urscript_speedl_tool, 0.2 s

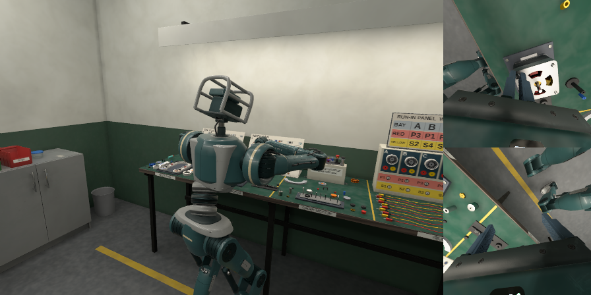R 227 485 1283, 2 100 1, -84 2 -55, 100. L 66 529 1513, 2 100 1, 86 -2 52, 9. Base. Camera 611, 0 23 97, 100 -2 0

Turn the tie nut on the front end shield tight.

speedl(in_tool([0.000, 0.000, 0.000, 0.00, 0.00, 0.00]), a=5) # right
rq_move(24) # right
speedl(in_tool([0.000, 0.000, 0.000, 0.00, 0.00, 1.92]), a=5) # left
rq_move(255) # left
set_base([0.000, 0.000, 0.00])
